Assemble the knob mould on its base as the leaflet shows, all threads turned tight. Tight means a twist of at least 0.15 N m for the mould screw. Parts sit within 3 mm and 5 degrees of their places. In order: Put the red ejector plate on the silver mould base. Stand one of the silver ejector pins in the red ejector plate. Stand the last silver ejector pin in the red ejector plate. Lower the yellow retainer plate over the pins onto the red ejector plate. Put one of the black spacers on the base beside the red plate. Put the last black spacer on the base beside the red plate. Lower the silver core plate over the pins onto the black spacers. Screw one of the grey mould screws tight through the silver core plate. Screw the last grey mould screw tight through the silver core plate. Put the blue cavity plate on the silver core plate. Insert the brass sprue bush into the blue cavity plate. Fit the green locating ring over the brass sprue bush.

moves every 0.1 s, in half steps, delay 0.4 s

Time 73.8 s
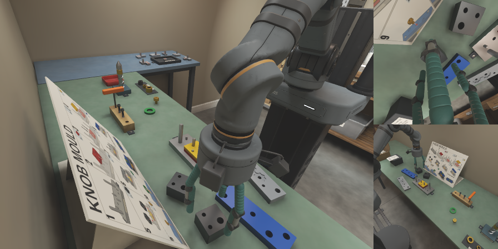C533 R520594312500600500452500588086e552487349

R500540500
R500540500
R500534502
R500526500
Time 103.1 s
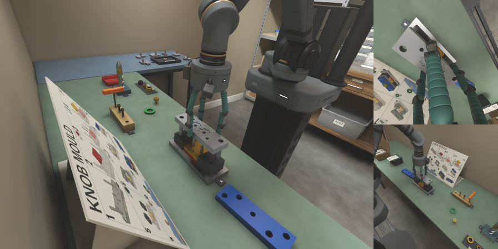C533 R516580370500600501582499557081e555467390

R500502498500498500500
R502504499
R500504500
R500506500
R502508500
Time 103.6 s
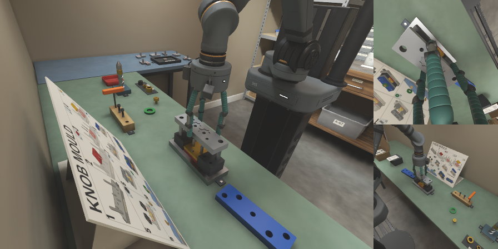C533 R516580370500600501582499557081e555467390

R502508500
R500508500
R500508500
R500508500
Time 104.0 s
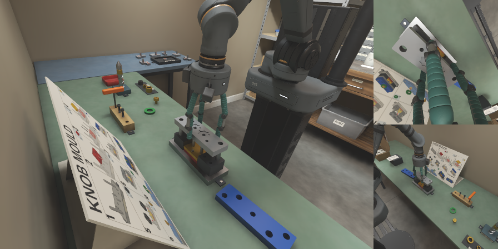C533 R516582370501600501582499558081e554468390

R500506500
R500506500
R500508500
R500508500
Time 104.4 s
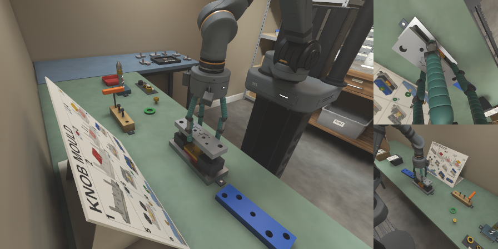C533 R517585370501600501582499558081e553469389

R500508500
R500508500
R500508500
R500508500
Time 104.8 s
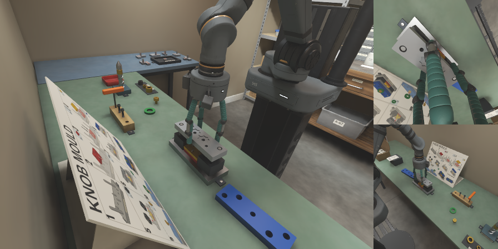C533 R517587370501600501582499558081e552470388

R500508500
R500508500
R500508500
R500508500
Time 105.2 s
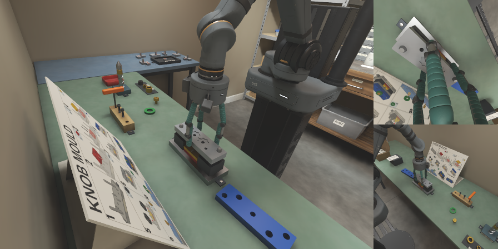C533 R517589370500600501582499558081e551471388

R500508500
R500504500
R500496500
hold
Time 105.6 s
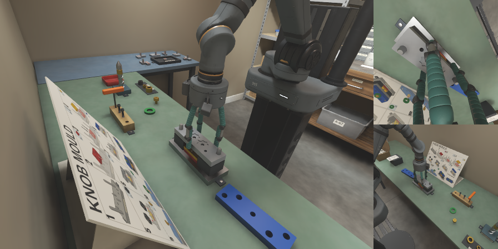C533 R517591370500600501582499558081e550472387

hold
hold
hold
hold
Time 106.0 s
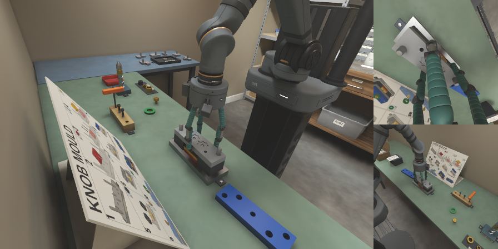C533 R517592370501600501582499558081e549472387

R500500498500500500513
hold
hold
hold
R500494502500498500460
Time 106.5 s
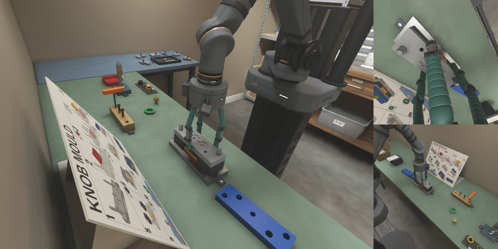C533 R517592370501600501582499558081e549472387

R497470503500494500460
R490448508500488500460
R466438520500474500460
R442442533500462500460
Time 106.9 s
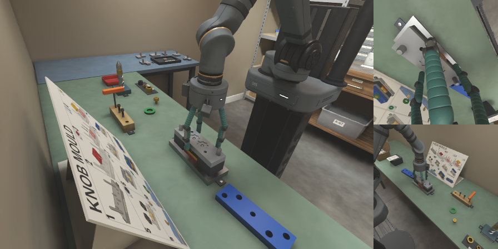C533 R517592370501600501582499558095e549473387

R420460546499452498460
R410480554499446498462
R406494555500444500500
R406500555500444500500
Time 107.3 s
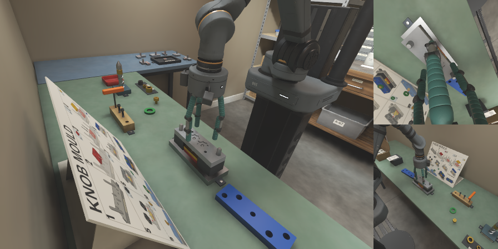C533 R514583372500600501575500566075e552469390

R406500555500442500500
R406500555498440500500
R408500555498438501500
R408500555498440501500
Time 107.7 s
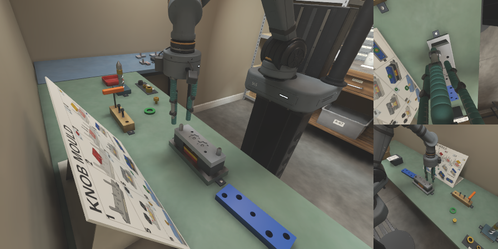C533 R495577382500600501545499589039e541469398

R408500553500440502500
R406502553500442502500
R408502553498446501500
R415504551498450501500
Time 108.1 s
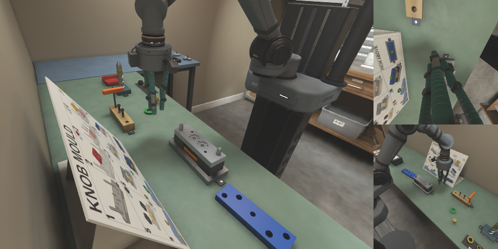C533 R475577394501600501503499600028e525474406

R428514542500458502500
R443526531500466502500
R467534516500474502500
R485536509500482502500
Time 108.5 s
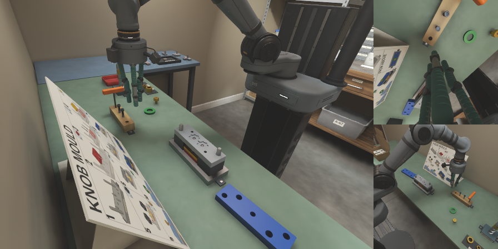C533 R456577405501600500461500592028e510483415

R495522503
R498506500500498502500
hold
hold
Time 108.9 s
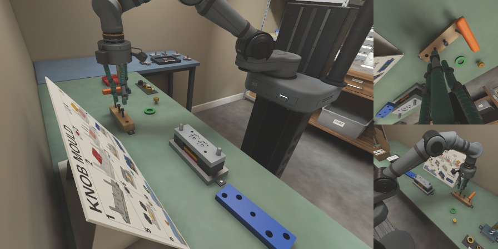C533 R444582412501600500439500579028e499492421

R498518500
R498536500
R500540500
R500530500
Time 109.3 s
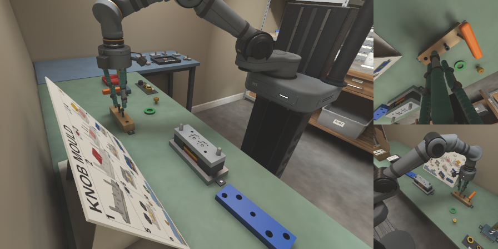C533 R443585413500600500435500576028e499493421

R500516500500500500500
hold
hold
R500500502500500500472
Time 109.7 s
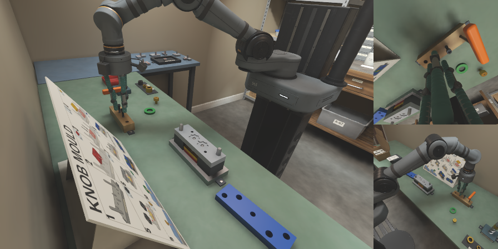C533 R443591413500600500436500576028e497496421

hold
hold
hold
hold
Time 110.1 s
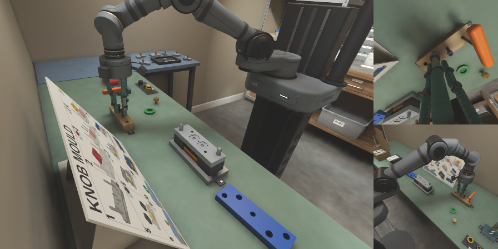C533 R443593413500600500436500576028e497497421

hold
hold
hold
hold
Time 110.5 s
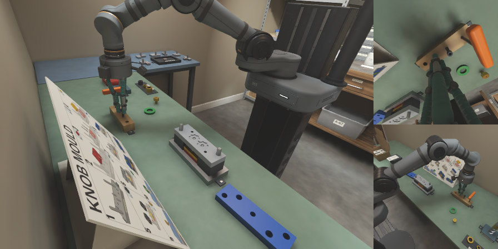C533 R443593413500600500436500576012e497497421

hold
R500472500
R500444498500498500500
R507420496500494500500
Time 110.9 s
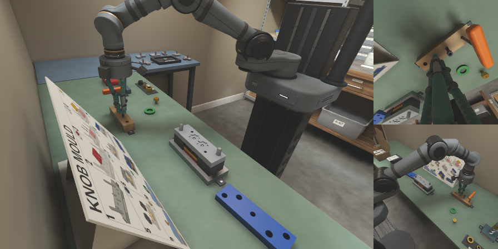C533 R443593413500600500436500576011e497497421

R516412492500484500500
R535418484500468500500
R551430476500454498500
R564448468500446498500
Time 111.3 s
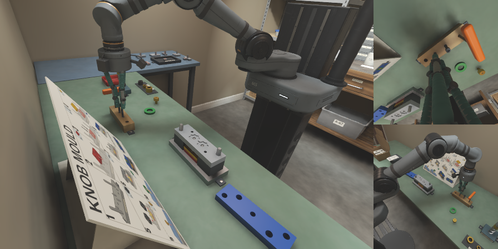C533 R443585413500600500435500576011e498494421

R568466466500444498500
R571480464500444498500
R570486466500444498500
R568492466500444498500
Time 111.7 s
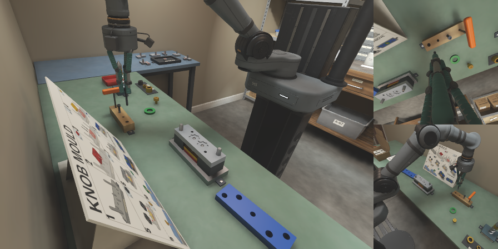C533 R451568409499600500417499556011e506483421

R568496468500446498500
R568498468500446498500
R566500467500446498500
R566500467500446498500e546482483
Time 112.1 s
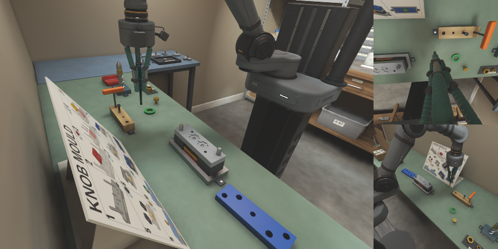C533 R466564401499600500402499518011e519472418

R568500468500446498500
R568500466500446498500
R570500466500444498500
R570500466500444498500
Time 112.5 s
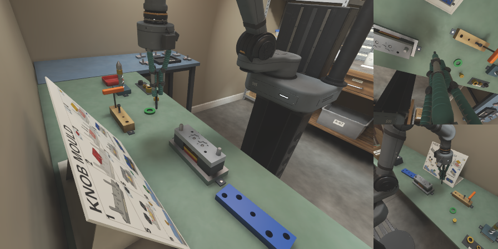C533 R480564394499600500403499477011e529467415

R573500465500446500500
R568508468500452498500
R559518471500458498500
R535530482499466498500
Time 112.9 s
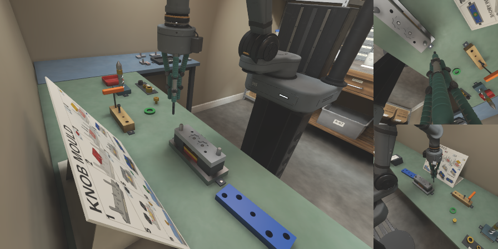C533 R495564387500600500420500440011e540463413

R517534490498476500500
R505522497498488500500
R502506500500496500500
hold
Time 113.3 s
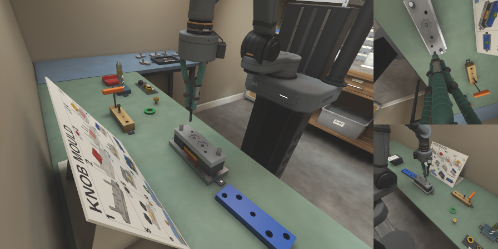C533 R508566381500600500446500416011e548461411

hold
R498502500
R498504500
R500508500
